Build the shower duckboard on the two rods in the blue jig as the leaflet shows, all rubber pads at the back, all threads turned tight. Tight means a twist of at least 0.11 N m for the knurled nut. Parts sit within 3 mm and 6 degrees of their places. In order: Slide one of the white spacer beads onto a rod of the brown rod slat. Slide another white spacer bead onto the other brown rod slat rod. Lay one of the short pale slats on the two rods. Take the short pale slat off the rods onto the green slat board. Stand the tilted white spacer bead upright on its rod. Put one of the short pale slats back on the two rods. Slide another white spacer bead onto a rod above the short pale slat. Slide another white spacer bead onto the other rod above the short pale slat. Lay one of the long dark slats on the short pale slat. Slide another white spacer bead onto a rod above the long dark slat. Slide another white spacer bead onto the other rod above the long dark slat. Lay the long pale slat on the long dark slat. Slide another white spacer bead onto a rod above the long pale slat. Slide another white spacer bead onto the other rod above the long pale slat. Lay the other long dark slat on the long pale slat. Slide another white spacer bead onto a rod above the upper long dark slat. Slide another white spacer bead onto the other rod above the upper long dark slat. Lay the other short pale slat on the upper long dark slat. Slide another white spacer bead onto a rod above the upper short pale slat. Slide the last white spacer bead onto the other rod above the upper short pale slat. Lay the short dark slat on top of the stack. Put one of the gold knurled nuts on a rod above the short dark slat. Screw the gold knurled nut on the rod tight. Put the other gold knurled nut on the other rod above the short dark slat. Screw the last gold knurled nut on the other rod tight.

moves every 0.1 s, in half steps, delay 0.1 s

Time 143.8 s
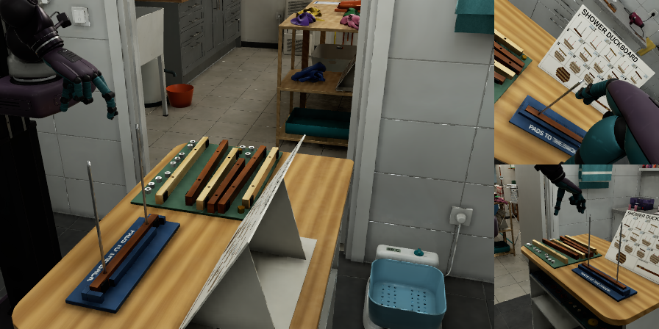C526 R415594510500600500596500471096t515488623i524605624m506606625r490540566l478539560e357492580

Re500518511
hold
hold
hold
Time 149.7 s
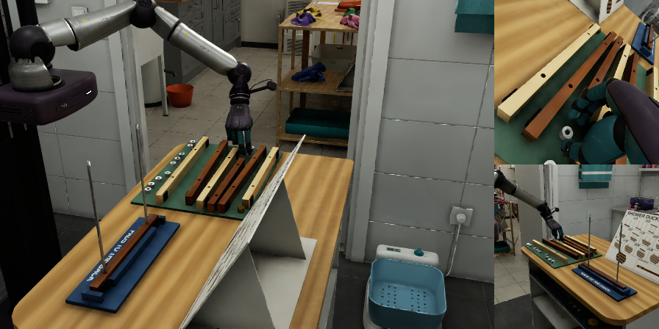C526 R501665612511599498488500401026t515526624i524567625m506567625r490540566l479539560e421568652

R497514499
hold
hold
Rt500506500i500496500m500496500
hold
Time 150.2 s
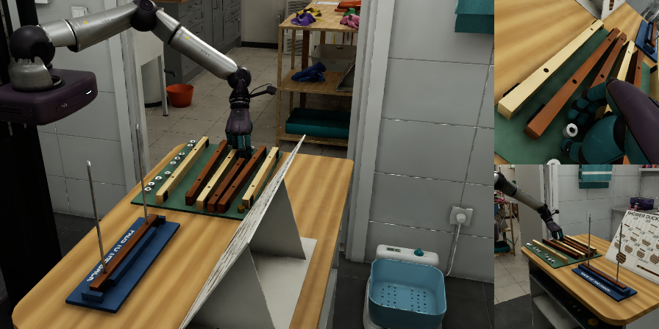C526 R501667612511599498488500401026t515526624i524567625m506567625r490540566l479539560e421569652

Ri500495500m500495500
Rt500505500i500495500m500495500
Rt500504500i500495500m500495500
Rt500504500i500495500m500495500
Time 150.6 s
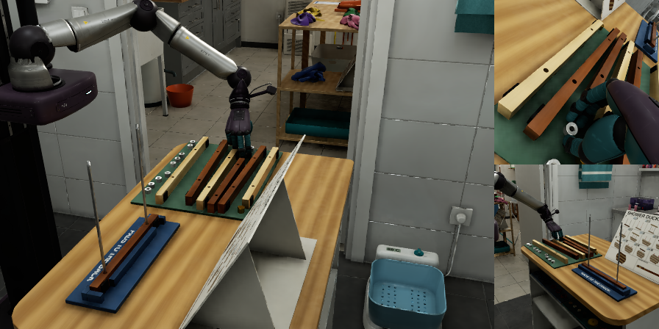C526 R501667612511599498488500401013t515533625i524561626m506561625r490540566l479539560e421569652

Rt500501500i499499500m501500500
Rt501506498i499497499m500499499r500500499l500500499
Rt501512496i498495498m500497498r500500497l500500497
Rt502515495i499492497m499494497l501500497
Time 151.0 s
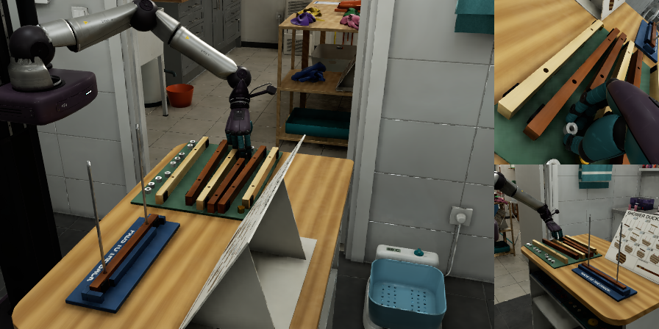C526 R501667612511599498488500401010t515535624i524561626m506560625r490540565l478539558e421569652

Rr500500497
Rt501509498i499493498m500496499r500500497l501501497
Rm500498500
Rr500500497
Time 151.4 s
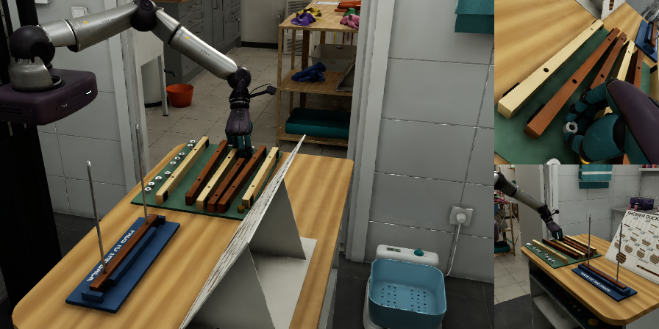C526 R501667612511599498488500401008t515536624i524561626m506558625r490540561l479540555e421569652

Rt502509497r500500497l500500498
hold
R497498499r500501497l500501498
R497486499
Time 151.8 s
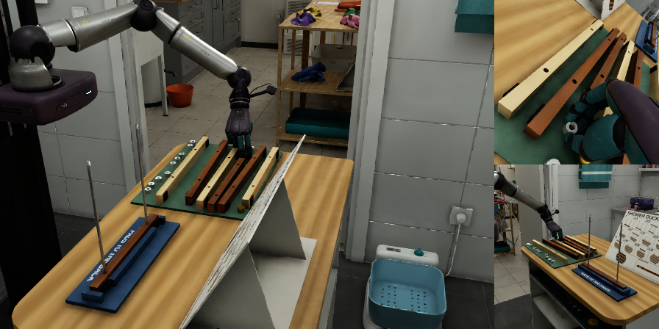C526 R501667612511599498488500401008t515536624i524561626m506558625r490540558l479541552e421569652

R497470499
R497444499i498492497r500501499l500501499
R495424493
R490412472
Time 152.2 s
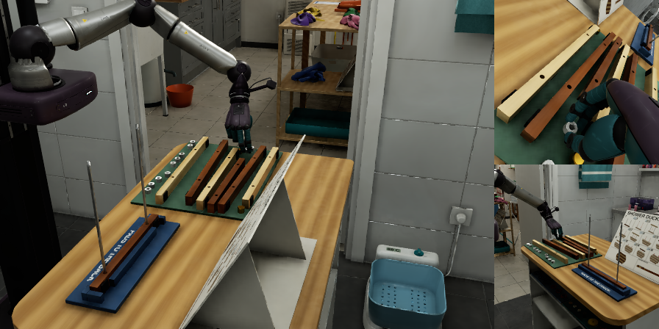C526 R501656611511599498488500401008t515536624i524561625m506558625r490541557l478542551e420563653

R480414448501498497500r499501499
R470424419
R463436401499496498500
R459442389
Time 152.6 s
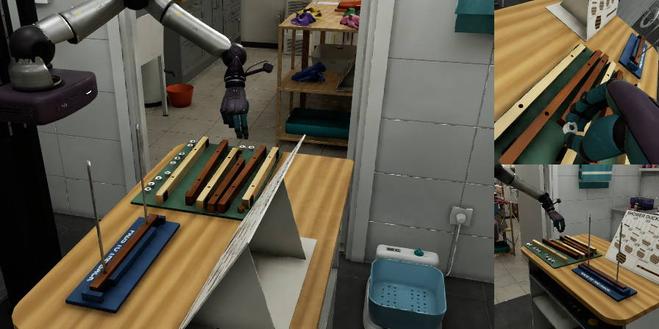C526 R497644599512599499490500401008t515536624i524561625m506558625r490542556l478542551e417550650

R458444388499496498500
R457444386499496496500t502510497i498491498r500501499
R457444386t502512496i498491497m500497499
R458444388499498496500t502513496i498490497
